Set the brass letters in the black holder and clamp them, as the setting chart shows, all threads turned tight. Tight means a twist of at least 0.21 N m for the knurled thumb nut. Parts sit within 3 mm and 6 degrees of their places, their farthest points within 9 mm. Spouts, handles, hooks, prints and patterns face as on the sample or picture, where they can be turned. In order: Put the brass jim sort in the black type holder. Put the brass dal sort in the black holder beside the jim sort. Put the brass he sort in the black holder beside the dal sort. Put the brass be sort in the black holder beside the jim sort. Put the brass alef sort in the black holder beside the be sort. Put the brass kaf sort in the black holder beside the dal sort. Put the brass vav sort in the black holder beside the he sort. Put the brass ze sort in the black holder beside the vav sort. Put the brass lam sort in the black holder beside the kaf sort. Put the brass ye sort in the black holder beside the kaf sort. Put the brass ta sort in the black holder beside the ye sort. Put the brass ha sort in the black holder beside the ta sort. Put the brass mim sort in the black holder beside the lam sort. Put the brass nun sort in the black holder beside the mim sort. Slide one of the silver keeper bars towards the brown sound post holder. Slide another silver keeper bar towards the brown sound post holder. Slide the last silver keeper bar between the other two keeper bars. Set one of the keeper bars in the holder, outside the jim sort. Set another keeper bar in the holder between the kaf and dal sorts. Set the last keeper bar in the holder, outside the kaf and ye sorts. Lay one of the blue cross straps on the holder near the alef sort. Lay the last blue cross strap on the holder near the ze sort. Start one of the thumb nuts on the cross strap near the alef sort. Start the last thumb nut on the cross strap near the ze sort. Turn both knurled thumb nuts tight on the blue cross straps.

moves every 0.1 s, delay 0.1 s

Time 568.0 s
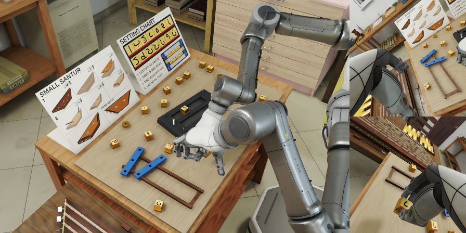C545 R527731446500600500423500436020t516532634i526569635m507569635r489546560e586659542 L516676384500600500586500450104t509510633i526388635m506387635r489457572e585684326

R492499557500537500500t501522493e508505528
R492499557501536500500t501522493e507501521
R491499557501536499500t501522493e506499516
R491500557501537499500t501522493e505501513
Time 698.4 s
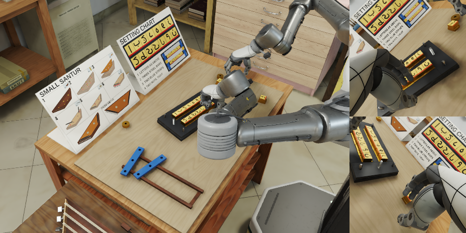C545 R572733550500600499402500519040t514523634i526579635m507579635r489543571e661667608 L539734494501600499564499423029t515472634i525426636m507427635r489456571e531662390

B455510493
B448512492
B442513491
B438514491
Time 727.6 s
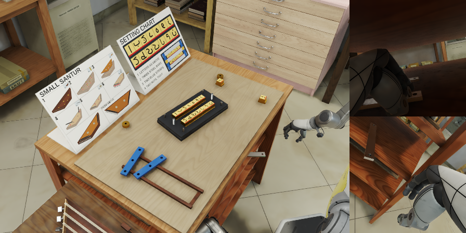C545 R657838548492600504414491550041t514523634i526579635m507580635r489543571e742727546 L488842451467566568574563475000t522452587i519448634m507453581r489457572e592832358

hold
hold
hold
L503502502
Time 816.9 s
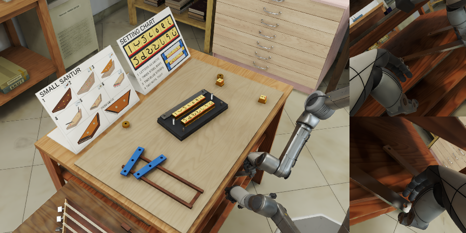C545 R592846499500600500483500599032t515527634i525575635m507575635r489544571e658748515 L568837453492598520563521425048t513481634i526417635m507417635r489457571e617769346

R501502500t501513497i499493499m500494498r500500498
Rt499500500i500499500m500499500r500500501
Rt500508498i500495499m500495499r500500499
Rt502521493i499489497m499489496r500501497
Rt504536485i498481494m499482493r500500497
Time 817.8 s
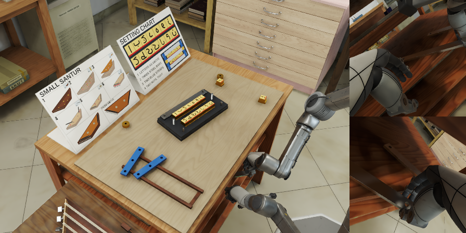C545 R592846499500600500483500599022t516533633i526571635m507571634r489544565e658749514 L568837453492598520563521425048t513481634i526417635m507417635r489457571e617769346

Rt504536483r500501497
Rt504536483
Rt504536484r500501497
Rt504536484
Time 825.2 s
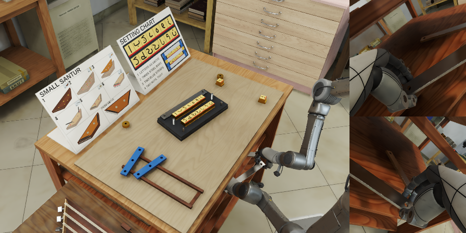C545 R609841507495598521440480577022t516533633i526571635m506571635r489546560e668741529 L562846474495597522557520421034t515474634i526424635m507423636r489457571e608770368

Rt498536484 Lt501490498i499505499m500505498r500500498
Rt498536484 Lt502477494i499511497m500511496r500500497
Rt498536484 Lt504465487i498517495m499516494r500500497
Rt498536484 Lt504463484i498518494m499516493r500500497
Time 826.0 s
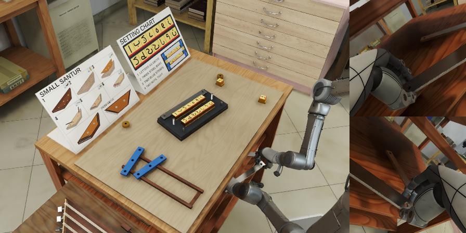C545 R609841507495598521440480577022t516533633i526571635m506571635r489546560e669741529 L562846474495598522557520421022t516467633i526429635m506429634r489457565e608770368

Rt498536484 Lt504463483r500499497
Rt498536484 Lt504463483r500499497
R501498499500500501500t498536484 L501498499t504463483r500499498
Rt498535484i496480493 L501496499499500501500t504463483
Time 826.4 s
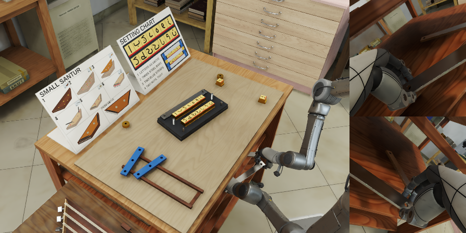C545 R609840507494598521440480578022t516533633i526571635m506571635r489546560e669741529 L562846474495598522557520421022t516467633i526429635m507429634r489455561e608770368

R502498498500501501500t498535484 L502495499t504463483r500498499
R502498498500502501500t498535484 L501496499t504463483
R501498499t498536484 L501497499t504463483
Rt498536484 Lt504463483
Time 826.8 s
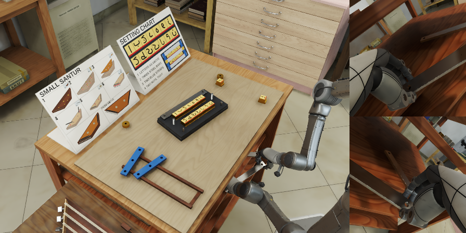C545 R609840506494598521442479579022t516533633i525571635m506571635r489546560e669742529 L562845474495598521557520421022t516467633i526429635m507429634r489453560e609770367

R500498500500500500500t498536484 Lt504463483
Rt498536484 Lt504463483
Rt498536484 Lt504463483e496499499
R501498498t498535484 L502498497500499500500t504463483
R502498496500499500500t498535484 L503497493t504463483
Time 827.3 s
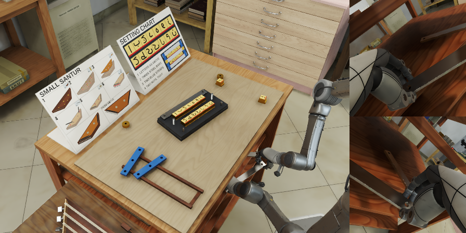C545 R609840506494598521442479579022t516533633i525571635m506571635r489546560e669741529 L562844473494598521558520421022t516467633i526429635m507429634r489453560e608770367

R504497492499497501500t498536484e498498502 L507495486499497501500t504463483
R505496488498495501500t498536484 L511494480498495501500t504463483
R507496484498494500500t497536484 L514493474497494500500t504463483
R508496482497494500500t497535484 L516491471497494500500t504463483
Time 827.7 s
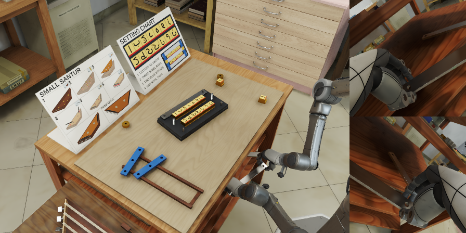C545 R612839500492598517436481575022t516533633i525571635m506571635r489546560e670741530 L567842464492598517563518425022t516467633i526429635m507429634r489453560e615771360

R508495481497493501500t497535484 L517491470497493501500t504463483
R508494481497493500500t497535484e501497502 L518491470497492501500t504463483e520498476
R507489480497493500500t497535484e498495504 L518486469497492500500t504463483
R505483479497492500500t497535484e497493506 L516479468497493499500t504463483
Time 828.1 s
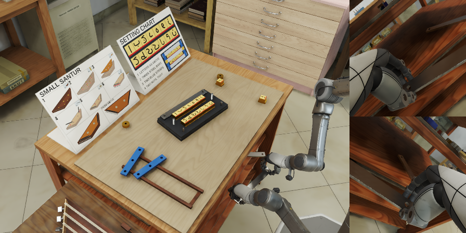C545 R614837493490599512429484569022t516533633i525571635m506571635r489546560e670740531 L574838452490599512571516431022t516467633i526429635m507429634r489453560e625770349

R504474479497493499500t497535484e497490509 L514470469497493499500t504463483
R501465480497494499500t497535484e495487510 L511463472497494499500t504463483
R498460483498495499500t497535484e493484511 L506460476498495499500t504463483
R497458486499496499500t497535484e492484510 L503458481498497498500t504463483
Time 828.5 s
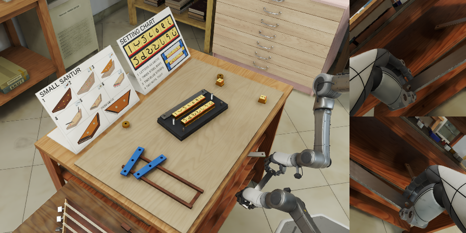C545 R615823484490599507423488562022t516533633i525571635m506571635r489546560e669735535 L578823440491599508577512437022t516467633i526429635m507429634r489453560e631768338

R496458488499497498500t497535484e491484509 L501457484498497498500t504463483
R496458489499498498500t497535484e490485508 L500457485498497499500t504463483
R496457489499498499500t496535484e490485508 L500457486499498499500t504463483
R496459489499497499500t496535484e489485506 L500458486499498498500t504463483
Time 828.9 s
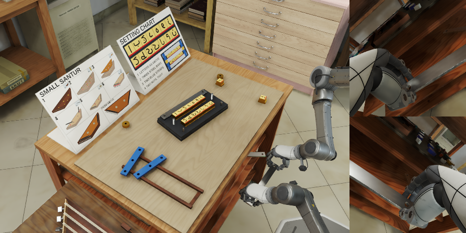C545 R613805479492600505420490559022t516533633i525571635m506571635r489546560e665728539 L579805433493600506580509440022t516467633i526429635m507429634r489453560e631766333

R496463490t496535484e489487505 L500462487499498499500t504463483
R497469491499498499500t496535484e490490503 L500469490499498499500t504463483
R498478494t496535484e493493502 L500479493t504463483
R499487497t496535484 L500487496t504463483
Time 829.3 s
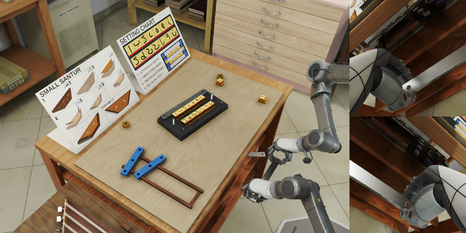C545 R611792476493600504418492557022t516533633i525571635m506571635r489546560e661723541 L578792429494600505582507443022t516467633i526429635m507429634r489453560e630766332

R500494498t496535484 L501493498499500500500t504463483
Rt496535484 Lt504463483
Rt496535484m500481491 Lt504463483
Rt496535484 L500499500t504463483
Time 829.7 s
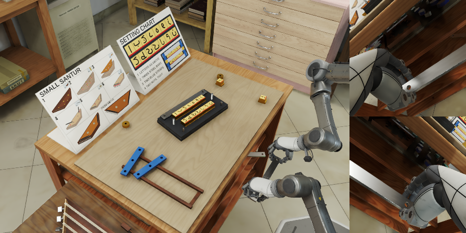C545 R611791475493600504418492557022t516533633i525571635m507571635r489546560e660723541 L579791428494600504582507443022t516467633i526429635m507429634r489453560e630766332

Rt496535484 Lt504463483
Rt496535484i498481493m498482492 Lt504463483
R501497499t496535484 L501497500t504463483
R501493499t496535484e499493500 L501493500t504463483e500494501
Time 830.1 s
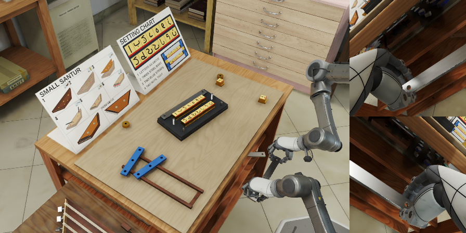C545 R611791475493600504418492557022t516533633i525571635m508570635r489546560e660723541 L578791428494600504582507443022t516467633i526429635m507429634r489453560e630766332

R500488500t496535484e499486500 L501488500t504463483e500488500
R500482500t496535484e499481500 L501482499t504463483e500482500
R501477499t496535484e500479501 L501478499t504463483e499480501
R501473499t496535484e500477501 L501473500t504463483e498479502
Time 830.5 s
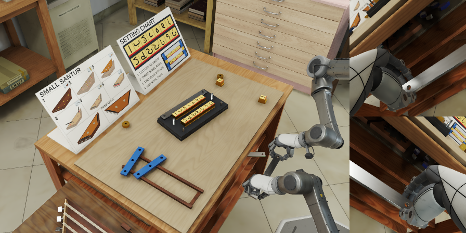C545 R611784475493600504418492557022t516533633i525570635m508570635r489546560e660716541 L578784428494600504582507443022t516467633i526429635m507429634r489453560e630759332

R501473499t496535484e500477501 L501472500t504463483e498480502
R500475499t496535484e500478501 L501475499t504463483e498480502
R500478499t496535484e500478501 L500478499t504463483e499480501
R501478499t496535484e500478501 L500478500t504463483e499480501
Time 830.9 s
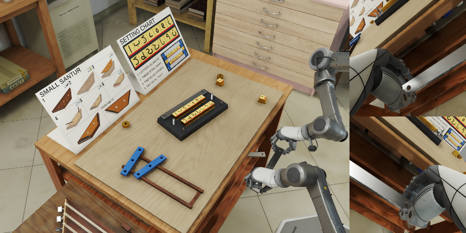C545 R611773475493600504418492557022t516533633i525570635m508570635r489546560e660707541 L578773428494600504582507443022t516467633i526429635m507429634r489453560e630750333

R501479499t496535484e500478500 L501479500t504463483i496520493e499479501
R501479500t496535484e500478500 L501479499t504463483e499479500
R501478499t496535484e500478501 L501478499t504463483e499479500
R501477499t496535484e500478501 L501477499t504463483e499479501
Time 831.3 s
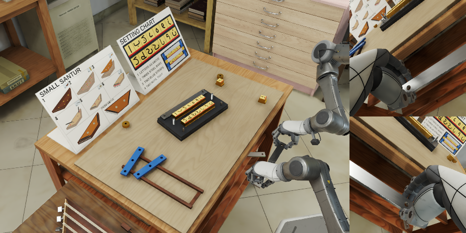C545 R611764475493600504418492557022t516533633i525570635m508571635r489546560e660697541 L578764428494600504582507443022t516467633i524429635m506429634r489453560e630741333

R501478499t496535484e500478501 L500478499t504463483e499479501
R501478500t496535484e500478501 L500478499t504463483e499479501
R501477500t496535484e500478501 L501477499t504463483e499480501
R501478500t496535484e500479501 L501478499t504463483e499480502
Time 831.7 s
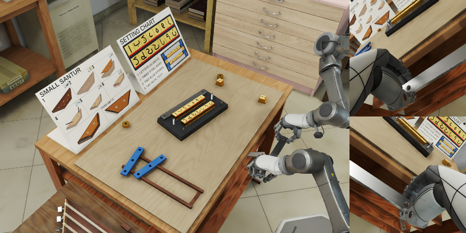C545 R611755475493600504418492557022t516533633i525571635m508571635r489546560e660688541 L578755428494600504581507442022t516467633i524429635m506429634r489453560e630732333

R501479499t496535484m498481491e500479500 L500479500t503463483e499480501
R501479499t496535484e500479500 L500479500t503463483e499479501
R501479499t496535484e500478500 L501479499t503463483e500479500
R501482499t496535484e500479500 L501482499t503463483i499519494e501479499
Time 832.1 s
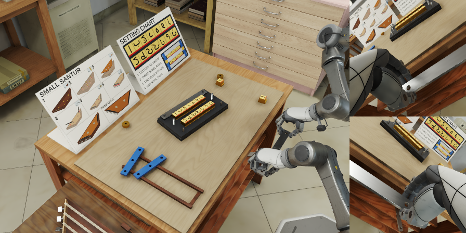C545 R611747475493600504418492557022t516533633i525570635m509570635r489546560e660679541 L578746428494600504581507442022t516467633i524429635m506429634r489453560e630723333

R501487499t496535484e500484500 L501488499t503463483e500484500
Rt496535484e500492500 L501494499t503463483e500492500
R500497500t496535484 Lt503463483
R500498500t496535484 L500498500t503463483i497520493
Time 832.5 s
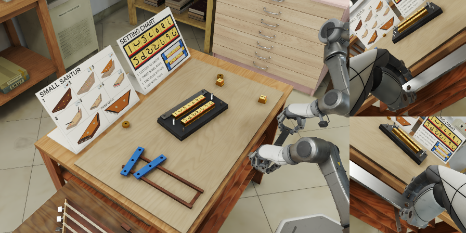C545 R611744475493600504418492557022t516533633i525570635m509570635r489546560e660675540 L578744428494600504582507443022t516467633i526429635m506429634r489453560e630718332

Rt496535484 Lt503463483
Rt496535484 Lt503463483
Rt496535484 Lt503463483
R500496500t496535484 L500496500t503463483
R497495502t496535484 L497494502t503463483
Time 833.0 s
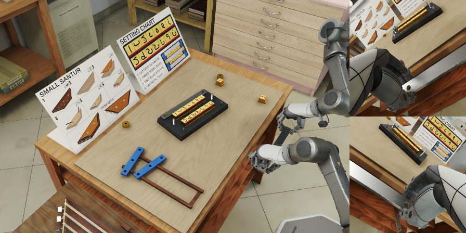C545 R611743476493600504418492557022t516533633i525570635m509570635r489546560e660675541 L578743428494600504582507443022t516467633i525429635m506429634r489453560e630719332

R490491508500500499500t496535484 L488491509t503463483
R482486514500501499500t496535484 L479487516500501499500t503463483
R474483520500502499500t496535484e492476510 L470483522500502499500t503463483
R468482524500503499500t497535484e490472511 L463481527499503500500t503463483
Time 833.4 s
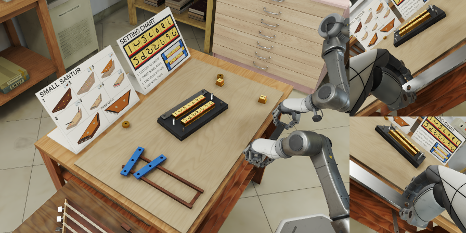C545 R604739481495600504419494558022t516533633i525570635m509570635r489546560e658669544 L570739435495600504581506441022t516467633i525429635m506429634r489453560e620721341

R465483526500503499500t497535485e491473509 L459483530499503500500t502463483
R464486527499503500500t497535485e493476507 L459487531500503499500t502463483
R464491527499503500500t497535485e493480505 L459491530500503499500t502463483
R465495526500503500500t497535485i498482494e491484502 L459494530500503500500t502463483
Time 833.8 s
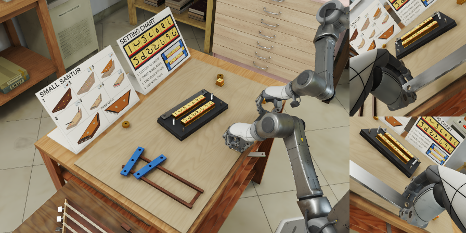C545 R588734493497600503422496563022t516533633i525570635m509570635r489546560e655658547 L551734449497600503578504437022t516467633i525429635m506429634r489453560e601720356

R464497526500503500500t497535485e490486500 L459496531500503500500t502463483
R464498527500503500500t497535485e490489499 L459498531500503500500t502463483
R464498527499503500500t497535485e489490498 L459498531500503500500t502463483
R464497527499503500500t497535485m497481491e487492496 L459498531500503500500t502463483
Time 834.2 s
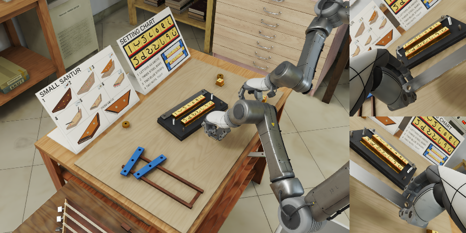C545 R569734507498600501426498567022t516533633i526570635m508570635r489546560e651653547 L531734464499600501574502433022t516467633i525429635m506429634r489453560e585715369

R464497526500503500500t497535485e485494494 L459497531500503500500t502463483
R464498526500503500500t497535485e484495493 L459498531500503500500t502463483
R464498526500503500500t497535485e483494492 L459498531500503500500t502463483
R464497526500503500500t497535485e482497490 L460498530501503500500t502463483
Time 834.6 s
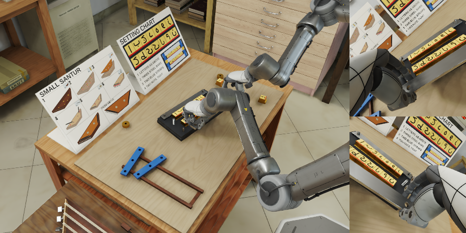C545 R555734517500600501429499570022t516533633i525571635m506570635r489546560e644650544 L515734477500600500571500430022t516467633i525429635m506429634r489453560e572705383

R467497524500503500500t497535485e483499489 L462498528501503500500t502463483
R471499521500503500500t497535485e481501487 L467499525500502501500t502463483
R479502515t497535485e484503488 L476502518500501501500t502463483
R487505509t497535485 L486506510t502463483
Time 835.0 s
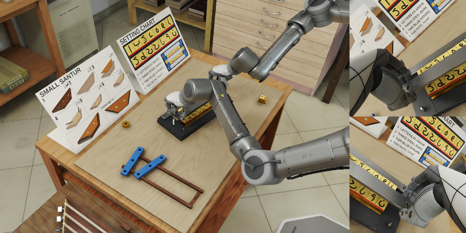C545 R542735527501600500431501573022t516533633i525571635m506570635r489546560e637650540 L500735488501600500569499427022t516467633i525429635m506429634r489453560e564695395

R495506504t497535485 L494506504t502463483
R500504500t497535485 L499504500t502463483
R502501499t496535485 L501501499t501463483
Rt496535485 Lt501463483i498519493
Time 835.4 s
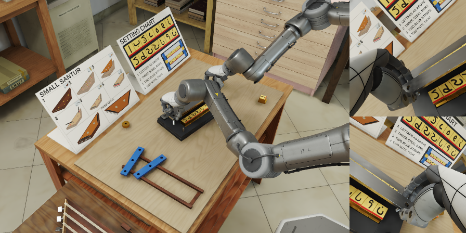C545 R541737528500600500431500573022t516533633i525571635m506570635r489546560e636652539 L498737489501600500568500427022t516467633i525429635m506429634r489453560e564694397

Rt496535485 Lt501463483
R501499499500501500500t496535485 Lt501463483
Rt496535485 Lt501463483
Rt496535485 Lt501463483
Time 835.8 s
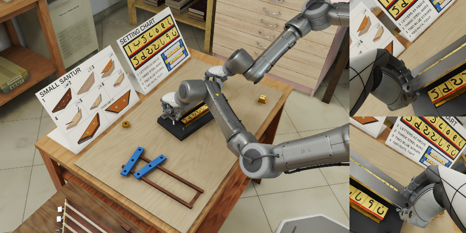C545 R541737528500600500432500573022t516533633i525570635m506570635r489546560e636652538 L498737489500600500569500427022t516467633i526429635m507429634r489453560e564694397

Rt496535485 Lt501463483
R502497500t496535485 Lt501463483
Rt496535485 L502497499t501463483
Rt496535485 Lt501463483
R502498499t496535485 Lt501463483
Rt496535485 Lt501463483
Rt496535484 Lt501463483
